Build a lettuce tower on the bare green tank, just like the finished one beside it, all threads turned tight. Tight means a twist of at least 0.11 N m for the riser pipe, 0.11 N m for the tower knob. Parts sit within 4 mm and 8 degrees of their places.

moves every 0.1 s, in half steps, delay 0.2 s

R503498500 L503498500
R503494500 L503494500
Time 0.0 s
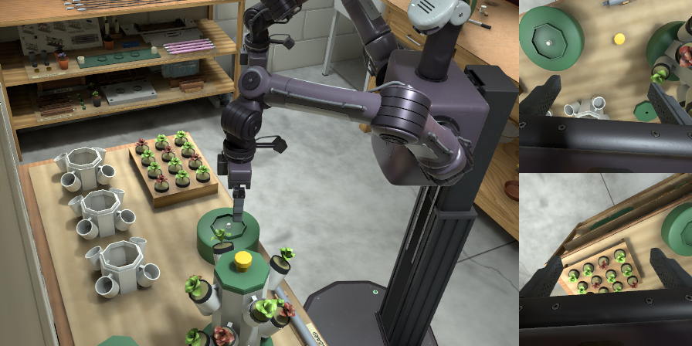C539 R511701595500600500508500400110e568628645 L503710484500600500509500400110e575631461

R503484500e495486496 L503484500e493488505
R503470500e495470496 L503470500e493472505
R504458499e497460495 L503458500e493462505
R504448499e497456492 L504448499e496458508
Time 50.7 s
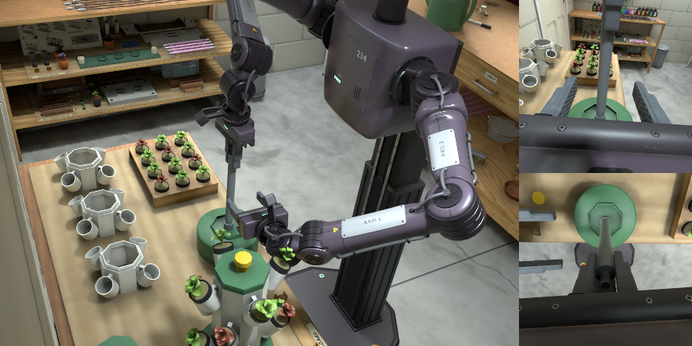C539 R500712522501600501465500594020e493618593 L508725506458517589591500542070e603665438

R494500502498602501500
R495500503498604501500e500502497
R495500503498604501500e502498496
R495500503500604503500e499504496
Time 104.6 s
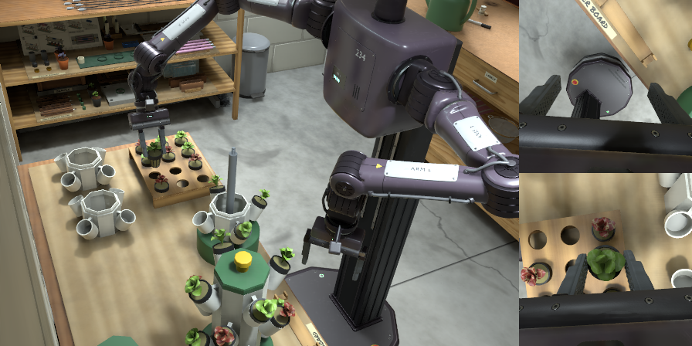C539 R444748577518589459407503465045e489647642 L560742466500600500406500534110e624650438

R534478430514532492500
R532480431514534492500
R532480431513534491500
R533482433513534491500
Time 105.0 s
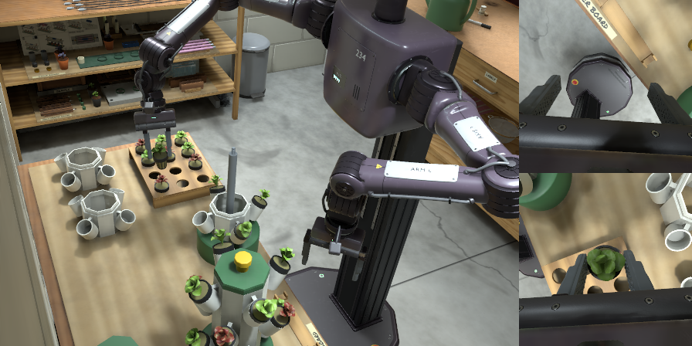C539 R450742561514592464401511489045e487646638 L560742466500600500406500534110e624650438

R535482431514534492500
R535480431513534494500
R535480431511532492500
R534482434513532491500e491492428
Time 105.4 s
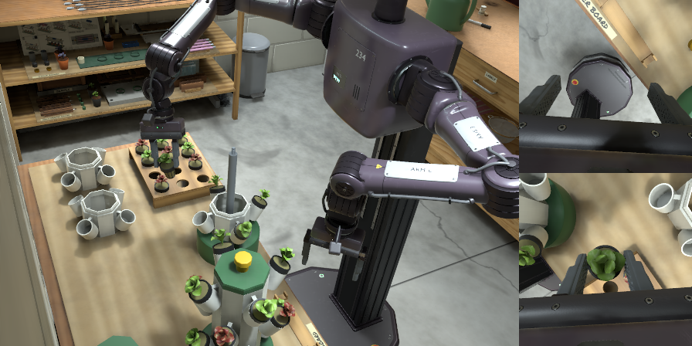C539 R457738546511595471403517516045e485646628 L560742466500600500406500534110e624650438

R534482434514534492500
R533480433514534492500
R533480433513534491500
R534480434513534491500
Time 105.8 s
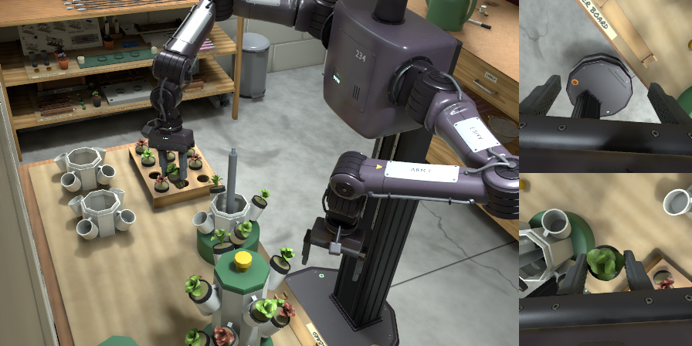C539 R464734530511597478411520542045e483644612 L560742466500600500406500534110e624650438

R536484436514534492500
R538490439513532494500
R537514459508522494500
R532536483505512497500
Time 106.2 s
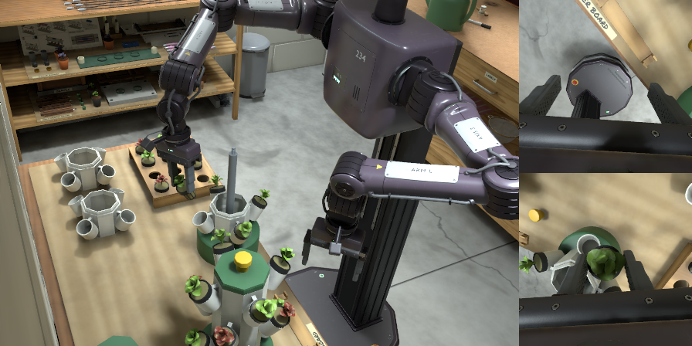C539 R472731515512598485427519565045e486645595 L560742466500600500406500534110e624650439

R518530497502506499500
hold
hold
R502498503
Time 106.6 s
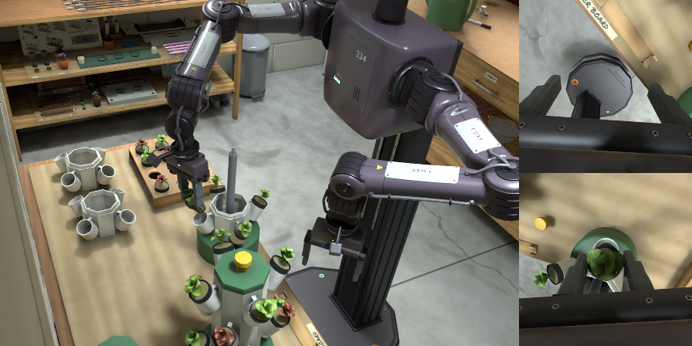C539 R476736512513598487431519570045e486648591 L560742466500600500406500534110e624650438

hold
hold
R501498504
hold
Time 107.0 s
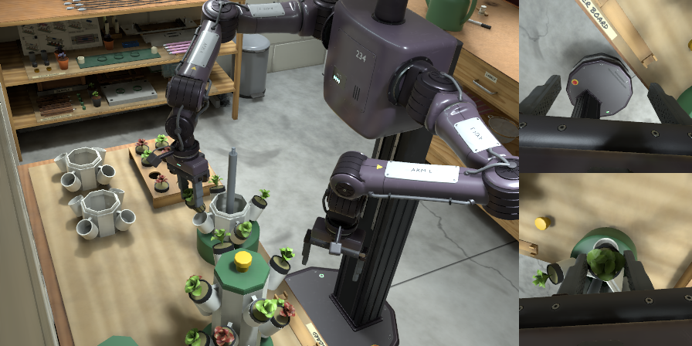C539 R476736512513598487431519570045e486648591 L560742466500600500406500534110e624650439

R502498506
hold
hold
hold
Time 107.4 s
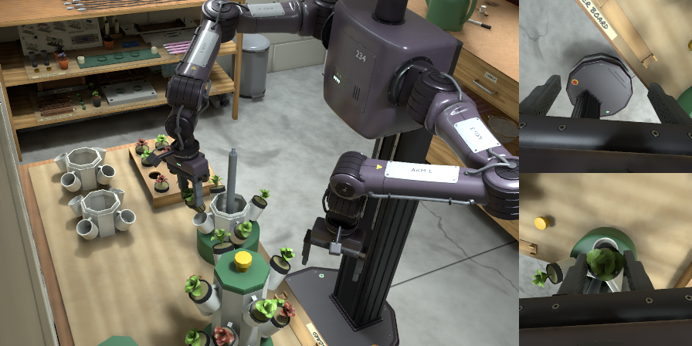C539 R476736513513598487431519570045e486648591 L560742466500600500406500534110e624650438

R494514492
R490528482
R502534489
R514532502
R519534513
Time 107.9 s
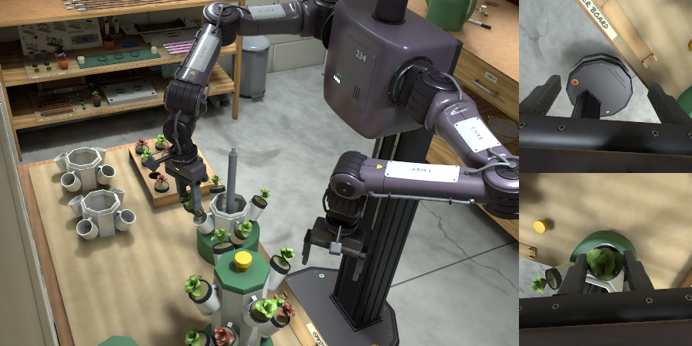C539 R475740510513598487431519570045e488651587 L560742466500600500406500534110e624650439

R519532516
R515524511
R512516506
hold
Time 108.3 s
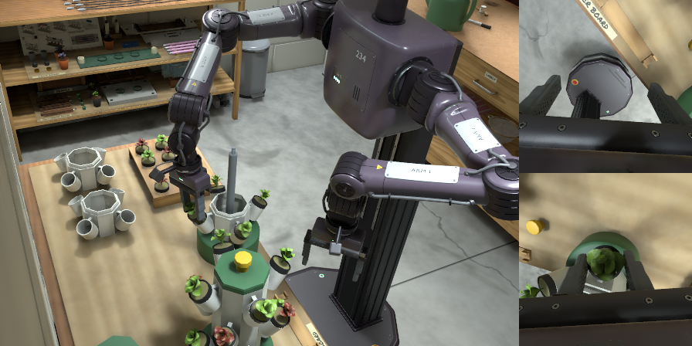C539 R479748512513598487431519570045e487655589 L560742466500600500406500534110e624650438

R502502503
hold
hold
hold
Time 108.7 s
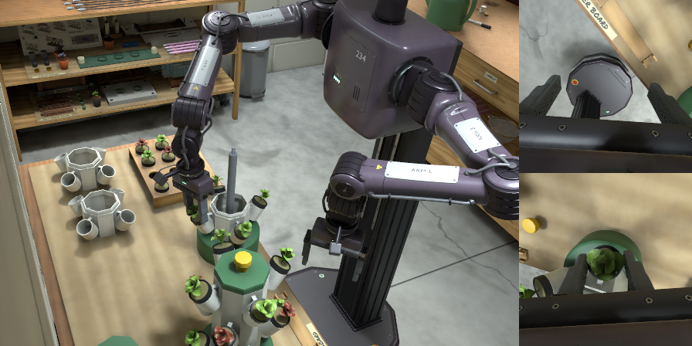C539 R479750512513598487431519570045e487655589 L560742466500600500406500534110e624650438

hold
R502498503500500500511
hold
hold
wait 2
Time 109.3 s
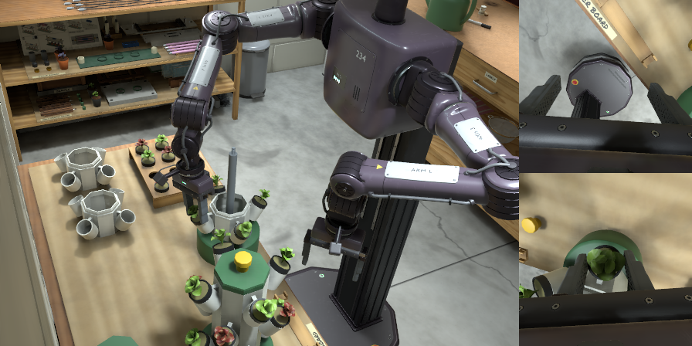C539 R480750512513598487431519570055e487655589 L560742466500600500406500534110e624650438

hold
R492468503
R481438504498502501503
R469430512496504505500
R461440520497504510507
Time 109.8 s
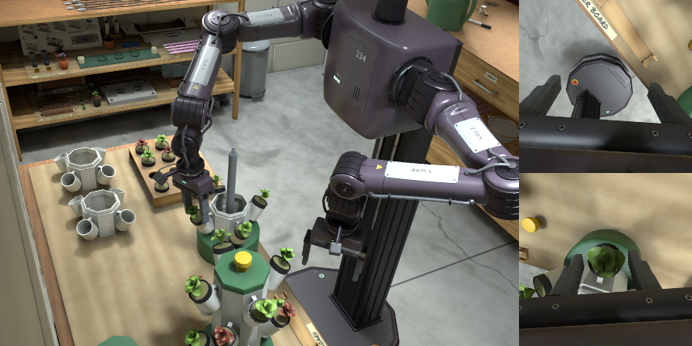C539 R478745512513598487431518570056e487652591 L560742466500600500406500534110e624650438

R458464524496506512500
R460490526493508515508
R449510531491510519500
R432520538488514525508
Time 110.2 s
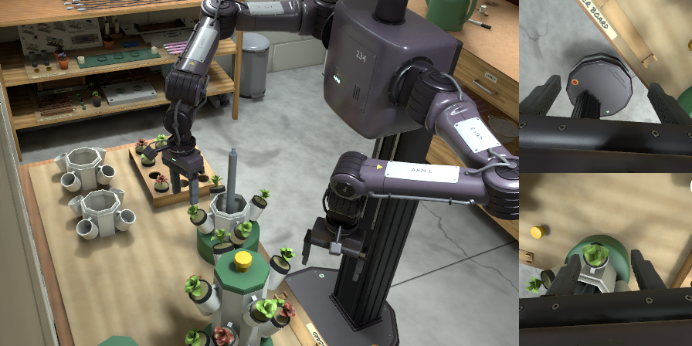C539 R470735516505599484433515572069e485647598 L560742466500600500406500534110e624650438

R424526541489516530500e492510552
R424530541489516530509e497510544
R422530538487514531500
R422530538487516531508
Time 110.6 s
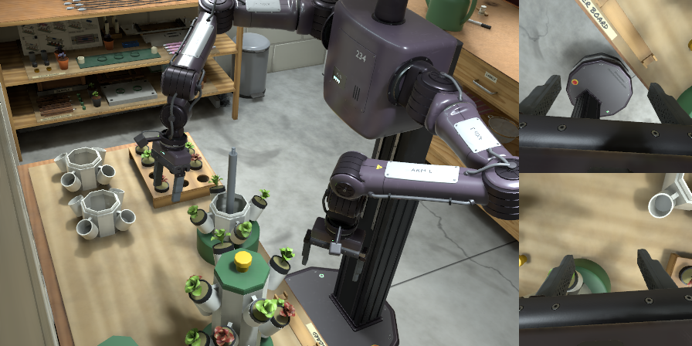C539 R454740524484596476438509578085e483649610 L560742466500600500406500534110e624650439

R422530538487516531500
R422530538487516531509
R420528539487516531500
R424528541486514529506
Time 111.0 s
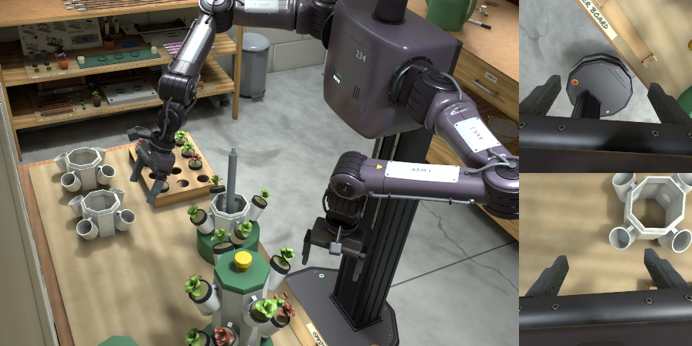C539 R436747531459587472447503585102e483655618 L560742466500600500406500534110e624650439

R432526536488512525500
R443520530492512523500
R470510516493506515500
hold
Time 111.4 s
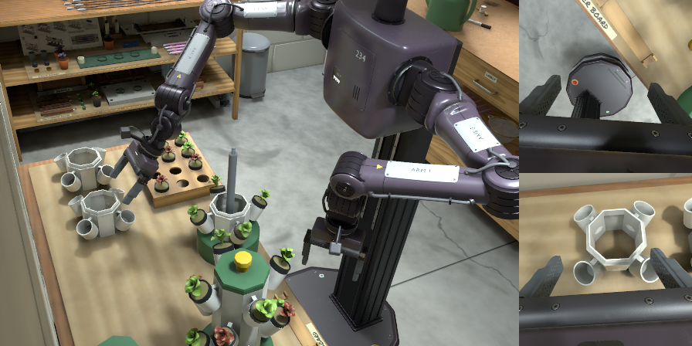C539 R420753539440574470456500590110e484661622 L560742466500600500406500534110e624650439

R501496502
hold
R500502500
R492518496
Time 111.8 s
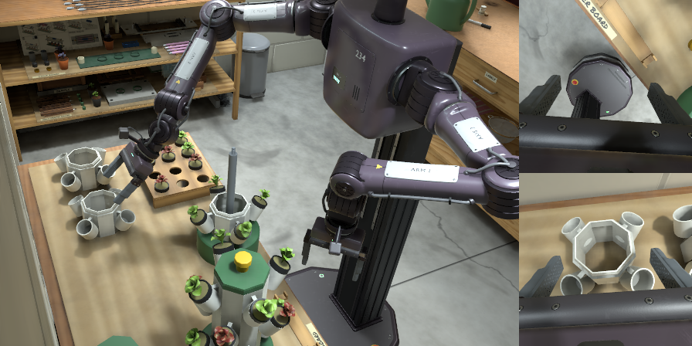C539 R418754541436571469457500590110e485661622 L560742466500600500406500534110e624650439

R485536489
R482542485500498500500
R482538485
R483532490
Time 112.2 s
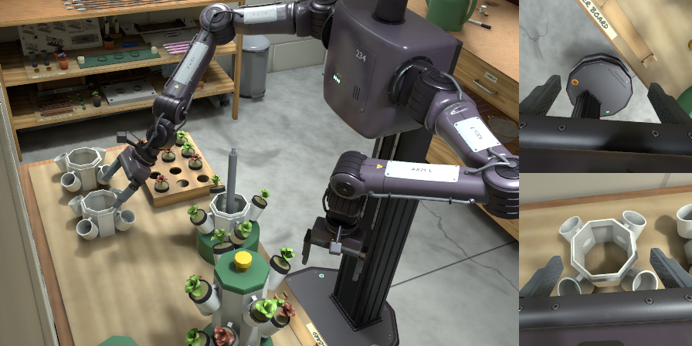C539 R415760538436571469457501590110e485666617 L560742466500600500406500534110e624650439

R485526493
R487522495
R488518496
R494510499
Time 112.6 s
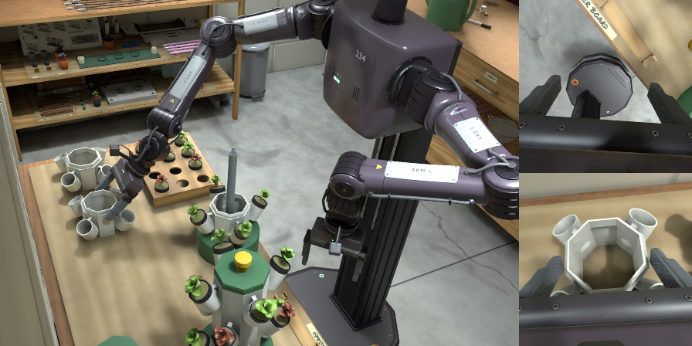C539 R411767536436571469457500590110e486671610 L560742466500600500406500534110e624650439

R498502501
hold
R502498503500498500460
R502498503500498500460
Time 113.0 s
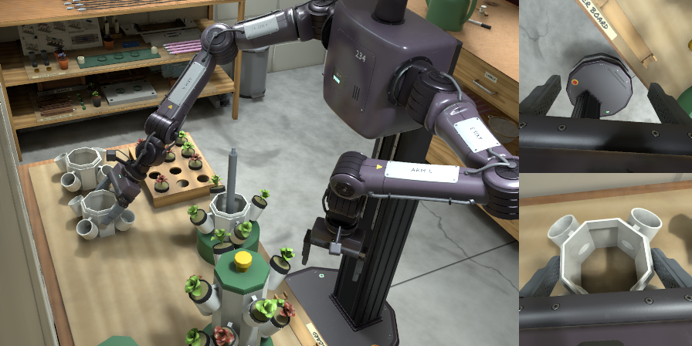C539 R409769535436571469457500590110e487673608 L560742466500600500406500534110e624650439

R502498503500500500460
hold
R501498502500500500460
R501498502500500500490
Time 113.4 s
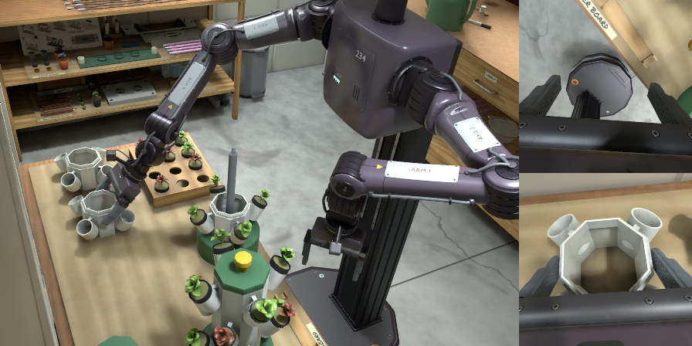C539 R410769535437571469456500590101e487673608 L560742466500600500406500534110e624650439

R501498502500500500490
R502498503500500500490
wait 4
R507464500500496500500e491474509
R516430498500492500500e484448526
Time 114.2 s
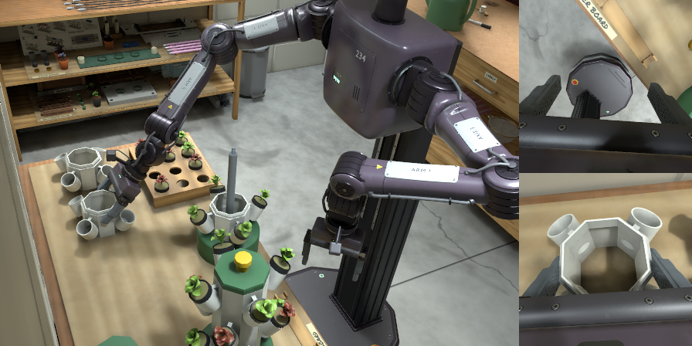C539 R410769535437571469456500590100e487673608 L560742466500600500406500534110e624650439

R535410495500482500500
R557410491500470500500
R566410490498464501500
R567412487498462501500
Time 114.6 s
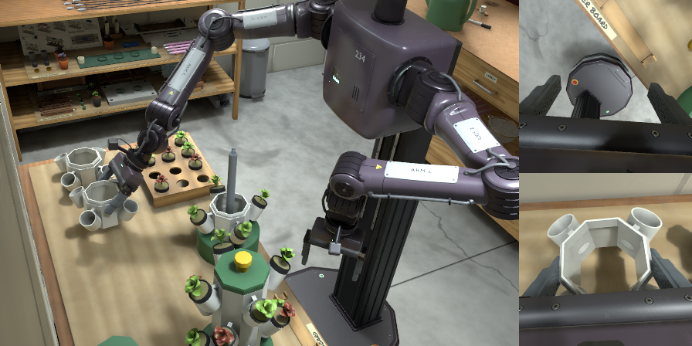C539 R415755534440571463447500585100e484659619 L560742466500600500406500534110e624650439

R567414487500462500500
R568414486500462500500
R568414486500462500500
R570414488500462500500
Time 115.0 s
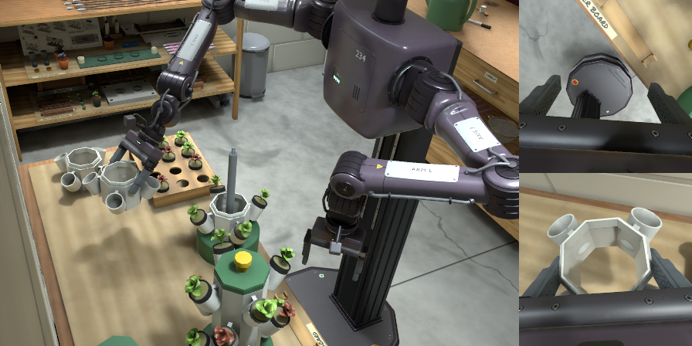C539 R430736531453571447425500566100e486648632 L560742466500600500406500534110e624650439

R571412489500462500500e515456531
R572412488500462500500e514458524
R572412488500462500500e515464521
R571414489499462498500e515468521
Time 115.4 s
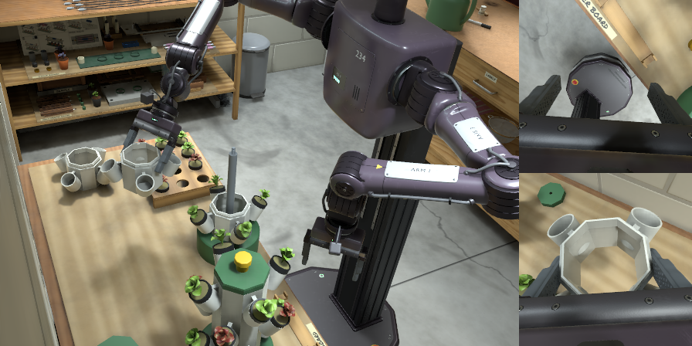C539 R445717528470571436410500543100e489638640 L560742466500600500406500534110e624650439

R569412490499462498500e513470515
R571412489498462501500e513466508
R572414491498462501500e512470506
R575416491500462500500e510470500
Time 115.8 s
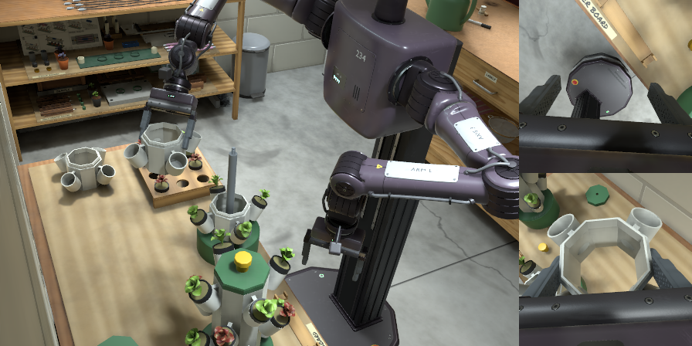C539 R460699526489571430401500515100e493631645 L560742466500600500406500534110e624650438

R579426491500462500500
R584436490500462500500
R591456490500462500500
R596476491500462500500
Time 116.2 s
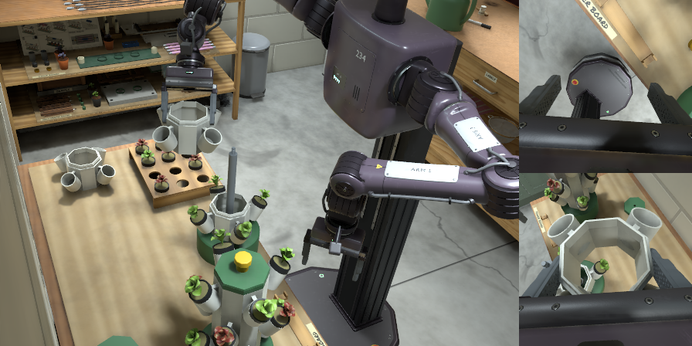C539 R477683524509571430401500487100e495625645 L560742466500600500406500534110e624650438

R592510492499466498500
R577542492499474498500
R545576498500486500500e483518480
R514596502e483526483
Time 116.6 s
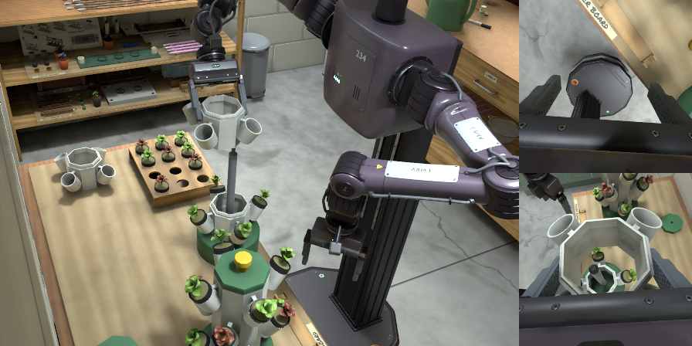C539 R497681521528571435408500461100e494625642 L560742466500600500406500534110e624650438

R501604504e482536481
R498606504e481540479
R500606503e480542475
R502604503e482544474
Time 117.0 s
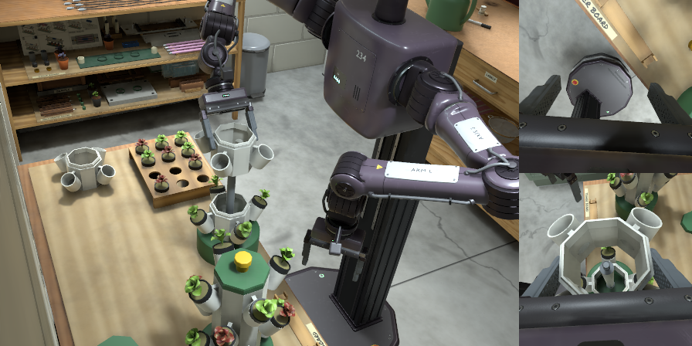C539 R500703521530571436410500457100e490632638 L560742466500600500406500534110e624650438

R502588503e486540476
R502570503e489532481
R501538504e494518485
hold
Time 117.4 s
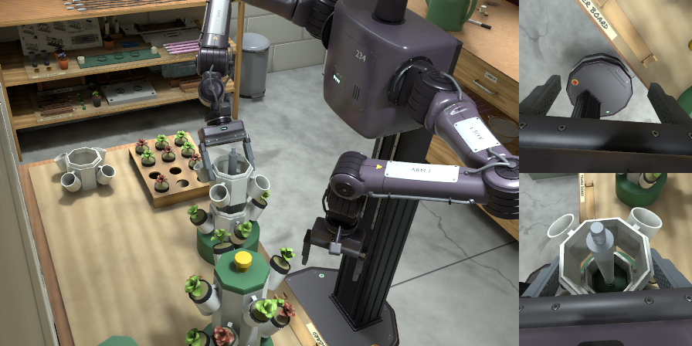C539 R500724521530571436409500458100e487641633 L560742466500600500406500534110e624650438

hold
R502498503
R501500502
R503506500
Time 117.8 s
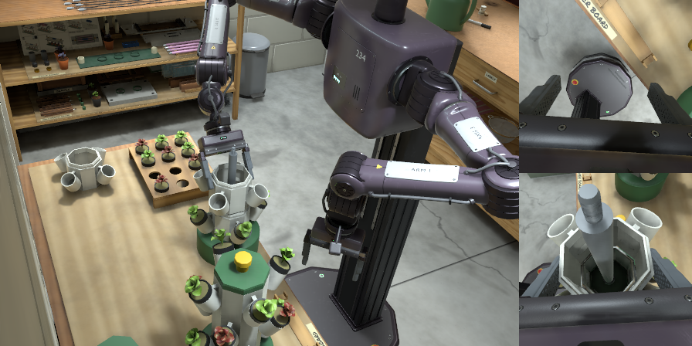C539 R500727521530571436409500458100e486641633 L560742466500600500406500534110e624650438

R504512499499498498500
R504512502
R502510503
R501508502
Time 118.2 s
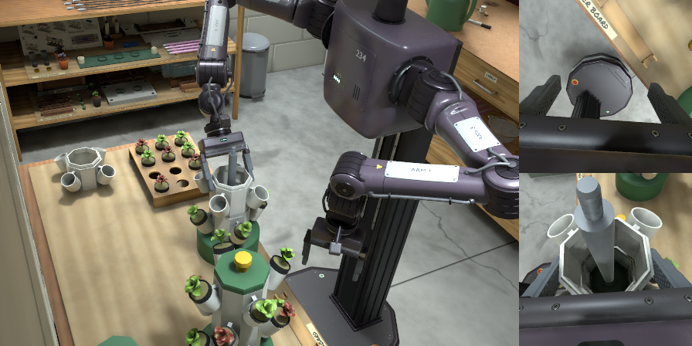C539 R501730521531571436410500457100e486643632 L560742466500600500406500534110e624650438

R501506502
hold
R502500503
hold
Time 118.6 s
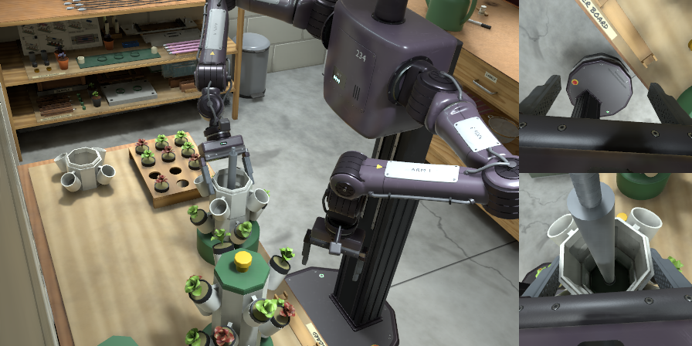C539 R501732520531571436410500457100e486643631 L560742466500600500406500534110e624650438

hold
R501498502500500500510
hold
hold
hold
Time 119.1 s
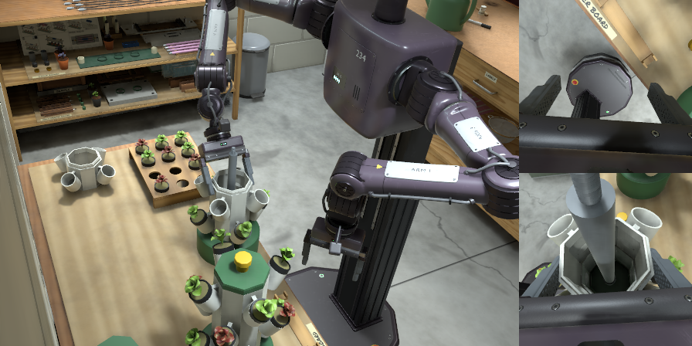C539 R501732520531571436410500457105e486644631 L560742466500600500406500534110e624650438

R501500504
hold
hold
hold
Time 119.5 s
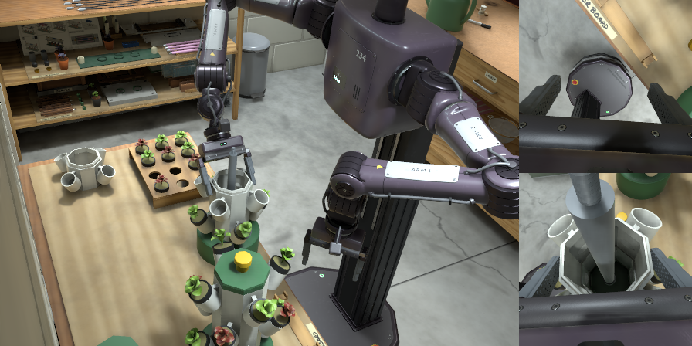C539 R501732521531571436410500457110e486644631 L560742466500600500406500534110e624650438

R494470516
R486442532501500502496
R470432548
R454444559504500502487
R437476564508500504500e518492543
